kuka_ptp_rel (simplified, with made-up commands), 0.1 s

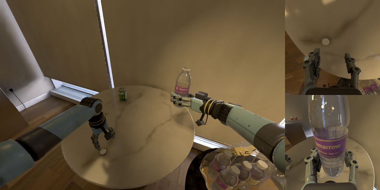R joints 44 -11 22 -91 49 67, 655 84 1037, 47 86 -17, 88 -48 0, 56. L joints 4 17 79 20 -81 61, 397 356 836, 4 -6 -100, 90 -43 6, 70. Torso joints 651. Head 25 33. Camera 152 38 1351, 76 35 -55, 42 -91 0

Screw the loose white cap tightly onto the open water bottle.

R: GRIP(54.0)
L: PTP_REL {A1 -0.12, A2 0.33, A3 -1.27, A4 -0.05, A5 0.69, A6 2.21}
